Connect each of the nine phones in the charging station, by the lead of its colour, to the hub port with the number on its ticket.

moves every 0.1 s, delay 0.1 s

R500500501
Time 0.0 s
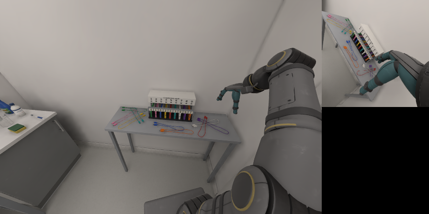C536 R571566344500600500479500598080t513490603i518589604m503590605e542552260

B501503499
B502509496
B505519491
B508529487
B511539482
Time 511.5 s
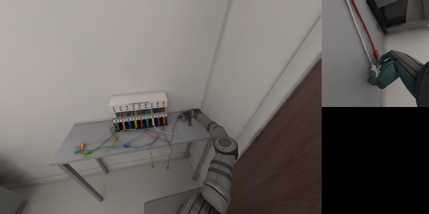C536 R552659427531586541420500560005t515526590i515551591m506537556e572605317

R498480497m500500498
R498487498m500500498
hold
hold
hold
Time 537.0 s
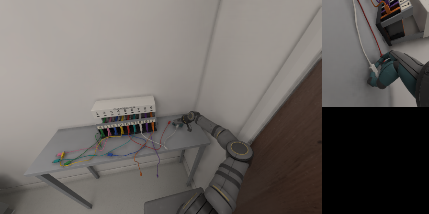C536 R535661404511594532406500533010t514523590i515554592m506538553e580604310

Rt500499500m500499505
hold
Ri500501500m500500505
Rm500500505
hold
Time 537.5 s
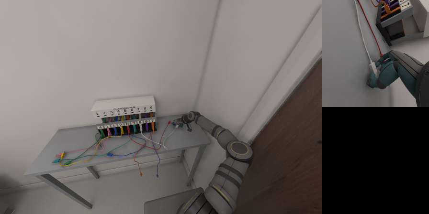C536 R535661404511594532406500533013t514521590i514557592m506537558e580604310

R499499499504501498500m499500503
R499499497508502497500
R498499494513503495500e507483486
R498500493514504494500e505478485
R498502494511503496500
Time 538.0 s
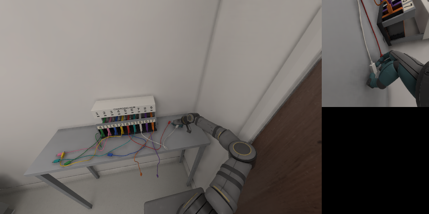C536 R535661403516590541407500536013t514521590i514557592m505537562e582599306

R499503496
R499503499
hold
hold
R499501499
R499501498
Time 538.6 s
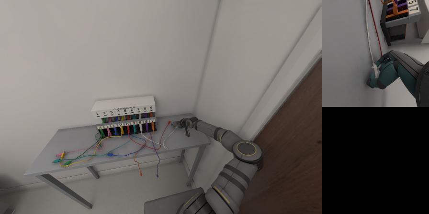C536 R534661402519586548407499538013t514522590i514557591m505537562e582597305

hold
R500502499
hold
hold
Rt501505500i501495500
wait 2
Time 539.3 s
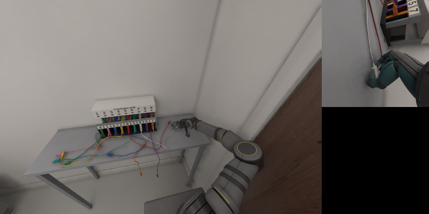C536 R534661402519586548407499538010t514523590i514556591m505537562e582596305

Ri500495500
hold
Rt500497500i500499500
Rt500501498i500497498m500500499
Rt500506497i501493496m501500497
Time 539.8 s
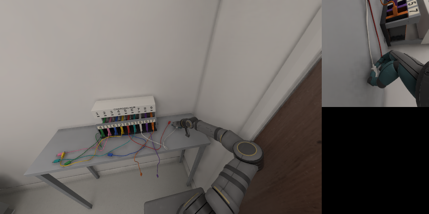C536 R534661402519586548407499538007t514525590i515553591m505537562e582596305

Rt501509496i502491495
Rt501508497i501492497m500500497
R500499500t502509497i502491497m500500497
R500495500
R500489500t502510496m500500497
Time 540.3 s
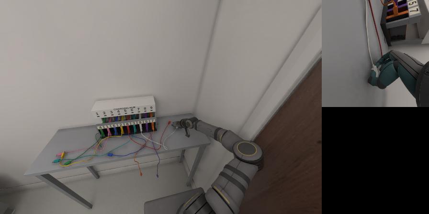C536 R534661402519586548407500538005t514526590i516551591m505537557e582596304

R499483499t501507497i500494498
R499479498t500504498i499497499m500500498
R498479497t501504498m500500498
R499484497
Rm500501498
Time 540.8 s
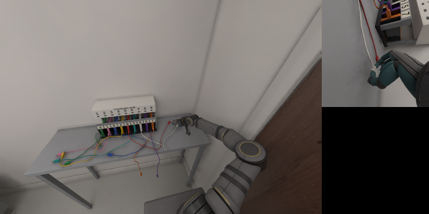C536 R534654401519586548407500538005t515526590i515551591m505537554e582593302

R500497500
hold
hold
hold
R497495498500498500500t500505498i501495498
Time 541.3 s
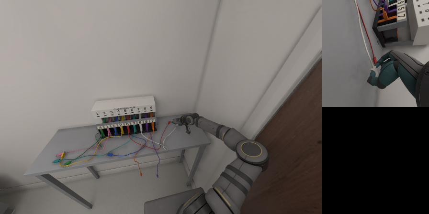C536 R533653401519586547407500538006t515526590i515551591m505538553e582592302

R493489496500496500500t500506498
R487478492500492500500i501494498
R481470489499489500500t501507498
R474463486499486501500t501507497
R468461483499485500500
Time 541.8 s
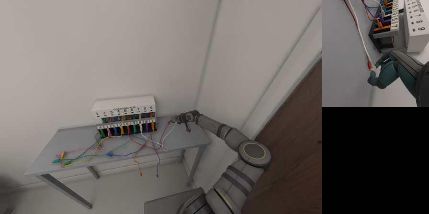C536 R527643397513586549403500526005t514526591i515550592m505538553e583592301

R464461482500484500500i501493497
R462462481500483500500i501494497e495499506
R460465482499483500500
R459467483499483500500t501508497
R457470484499483500500t501507497
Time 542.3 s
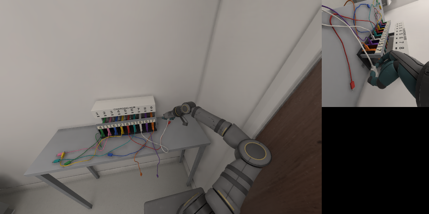C536 R510627389501587550400500501005t515526591i515550592m505538553e580590304

R456474485500482500500
R456480491500483500500
R459485498500485500500
R465491507500489500500
R472496513500492501500
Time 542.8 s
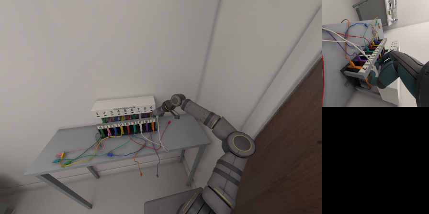C536 R491618386489587549403501477005t515526591i515550592m505538553e571590313

R481499514t501508496i501493497
R488500512500497500500t501510495i501492496
R495500507t501511494i502490495
Rt501507497i501494497
hold
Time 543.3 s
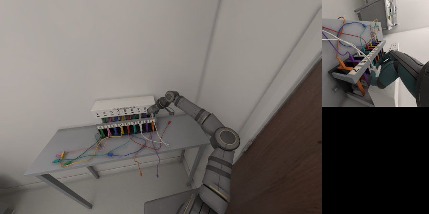C536 R486618390487587548404500473005t515526590i515550592m505538553e565591318

hold
hold
hold
hold
hold
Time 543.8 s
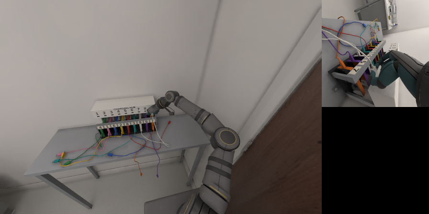C536 R486618390487587548404500473005t515526591i515550592m505538553e565591318

hold
hold
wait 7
R500500502500500501500
R500500504499501501500
R500499506498501502500
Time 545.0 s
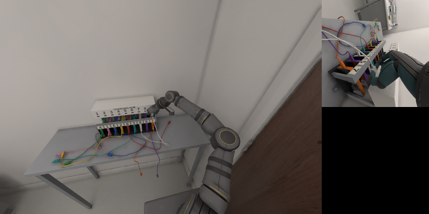C536 R486618390486587548404500473005t515526591i515550592m505538553e564592318

R500499507497501501500
R500499507497501502500
R500499506
hold
R500500502
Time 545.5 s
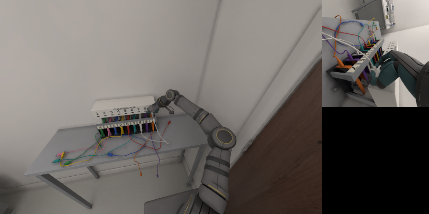C536 R485618393485588545403497474005t515526591i515550592m505538553e562593319

hold
hold
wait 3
R501499499
hold
hold
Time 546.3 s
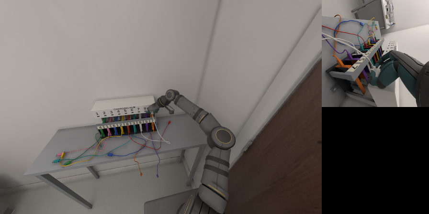C536 R486618393485588545403497474005t515526591i515550592m505538553e562593319

hold
R500500500
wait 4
R500500500500500499500
R500500500500500498500
R500500501
R500500502
R500500504
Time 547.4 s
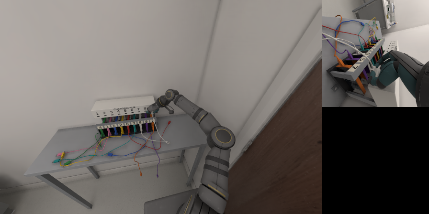C536 R486618393487588545403498474005t515526591i515550592m505538553e562592320

R499500504
hold
Rt500508496
hold
Rt500509496i502492497
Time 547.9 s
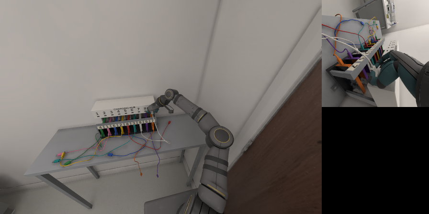C536 R485618394487588545403498474005t515526590i515551592m505538553e561592320

Rt500510495i502491495
Rt500512494i502490494
Rt501513494i502488494
Rt501514493i502487493
Rt501512494i501489494
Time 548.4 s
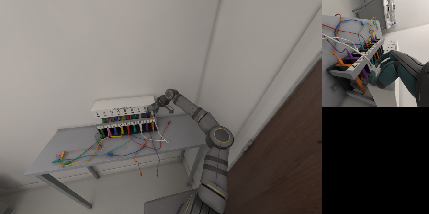C536 R485618394487588545403498474004t514527590i519550592m505538553e561592320

Rt501511495i498490495
Rt502512494i500489494
Rt501508496i498493496
Rt502509496i500491495
Rt502511495
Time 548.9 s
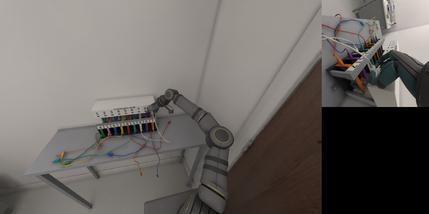C536 R485618394487588545403498474005t515526590i515551592m505538553e561592320

Rt501512494i502489494
Rt501509496i502492496
Rt500507497i501493497
Rt501508496i502492496
Rt500506497i500494496
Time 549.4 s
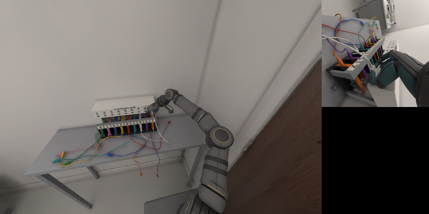C536 R485618394487588545403498474005t515526590i516551592m505538553e561592320

hold
Rt500507497
Ri501493497
hold
Rt501508496i502492496
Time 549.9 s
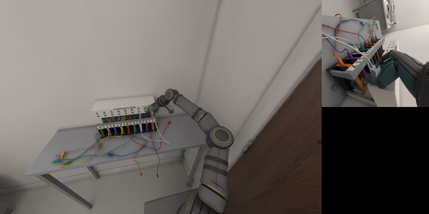C536 R485618394487588545403498474005t515526590i515551592m505538553e561592320

Rt501509496i502491495
R501499500
R501499498t500505499i500495498
R501499497t500504499i500496498
R501499497
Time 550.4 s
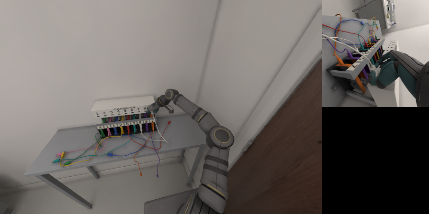C536 R486618394487588545403498474005t515526590i515551592m505538553e561592320

Rm500500501
R500500499
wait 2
Rm500499501
hold
Rt500504498
hold
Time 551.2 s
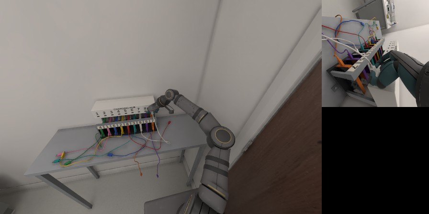C536 R486618393487588545403498474005t515526590i515551592m505537554e562592320

hold
R500499500498505501500e501501500
R500499500496508501500t500503499i500497499m500500501
R500500501496508501500
R500500502
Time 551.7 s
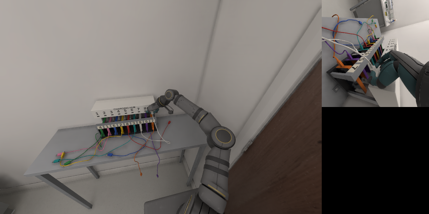C536 R486618393489590543402497481005t515526590i515551592m505537555e562592319

Rm500500501
R499499503t500502499
R500499503m500500501
R499500503m500500501
R500500502
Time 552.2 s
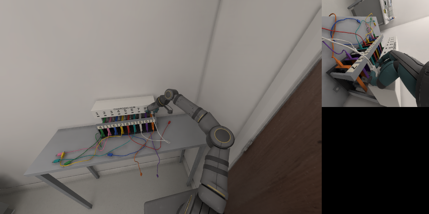C536 R485618394489590543402497482005t515526590i515551592m505537556e561592320

Rt500503499
Rt500504499i501497498
Ri501496498m500500499
Rt500505499m500500498
Rt500505498i501495498
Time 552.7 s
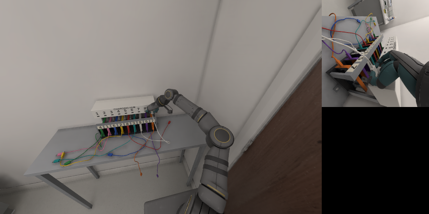C536 R485618394489590543402497482005t515526590i515551591m505537555e561592320

Rm500500498
Rm500501498
hold
Rt500506497i501494497
R500500502t500509496i501492496
R500500503i501491495
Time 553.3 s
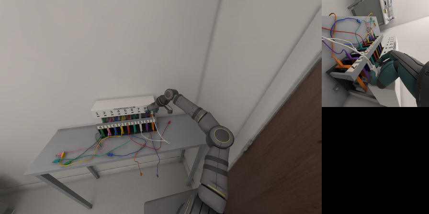C536 R485618394489590543402497482005t515526590i516551591m505538553e561592320

R500500504t500510496
R500500505
hold
R500501503
hold
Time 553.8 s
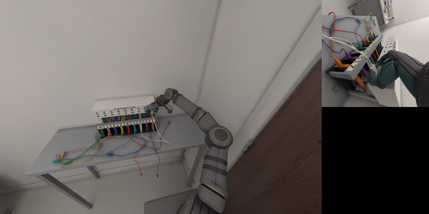C536 R485618395489590543402497482005t515526590i515551591m505538553e560592321

hold
hold
hold
hold
hold
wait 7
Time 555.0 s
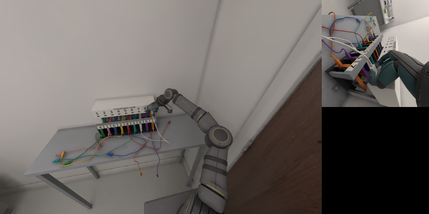C536 R485618396489590543402497482005t515526590i515551591m505538553e560592321

hold
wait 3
R500500502t500512495i502488494
Rt501519489i504482488m500500501
R500500504t502524485i505478484
R500501505i505478483m500499500
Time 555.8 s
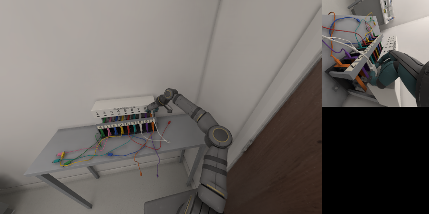C536 R485618396489590543402497482005t515526590i515550591m505538554e559592321

R500501507t502525484m500500499
R499502508
R499502509
R499502510
hold
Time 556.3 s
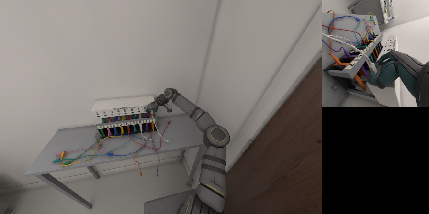C536 R484618398489590543402497482005t516527591i516550591m505538553e557593322

R500501505
hold
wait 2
R501500502
hold
hold
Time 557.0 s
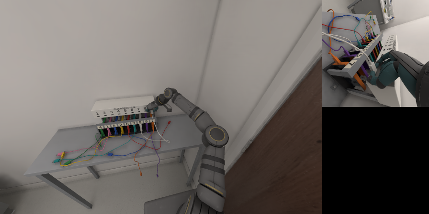C536 R484618398489590543402497482005t516527591i516550591m505538553e557593322

hold
R501500501t500514493i502487493
R501499500t500500499i500499500
Rt500499500i500501500
R501499500t500498500i500502500
R501500498501500500500t500497500i500502500
R502500494t500498500i500502500
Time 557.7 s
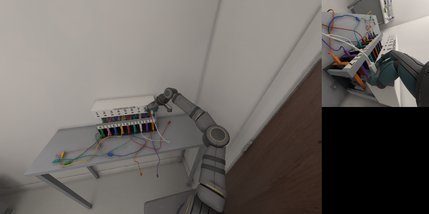C536 R485618398489590543402497482008t516524591i515552592m505538553e558592321

R503500490503500499500
R504500487504500499500m500499503
R503500485505500499500t499501500m500500505
R503500485504499499500i499500500m500500505
R502500490m500500505
